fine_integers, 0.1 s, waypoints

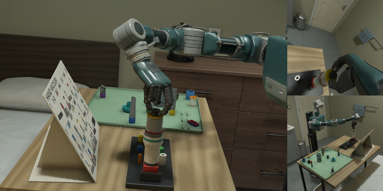R 573 166 235, 0 0 -100, -59 81 0, 33, tips 15 23 125, 24 71 126, 6 70 125, -10 40 66, -22 39 59. Base. Camera 880 1192 615, -24 -92 -31, -97 23 7
57306,16601,23513,9706,-29861,-45,3257,1506,2306,12457,2395,7076,12572,645,7049,12547,-1021,4007,6570,-2176,3852,5934,0,0,0

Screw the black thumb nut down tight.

57330,16632,23479,9706,-29841,-12,3327,1489,2296,12456,2396,7070,12573,549,7083,12546,-1022,4001,6503,-2131,3857,5882,-51,6,-8
